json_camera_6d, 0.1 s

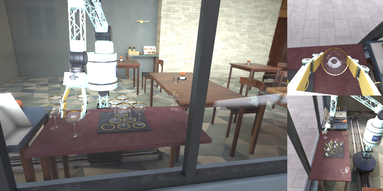R -400 110 1006, -4 99 -15, -100 -4 3, 96. Base. Camera 1340, 3 -95 -31
{"arm": {"position": [-0.400, 0.110, 1.006], "rotation": [-0.025, -0.154, -0.988, -0.999, -0.036, 0.031], "gripper": 0.096}, "base": [0.000, 0.000, 0.000]}

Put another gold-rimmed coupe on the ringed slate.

{"arm": {"position": [-0.389, 0.084, 1.004], "rotation": [-0.110, -0.158, -0.981, -0.990, -0.066, 0.121], "gripper": 0.087}, "base": [0.000, 0.000, 0.000]}
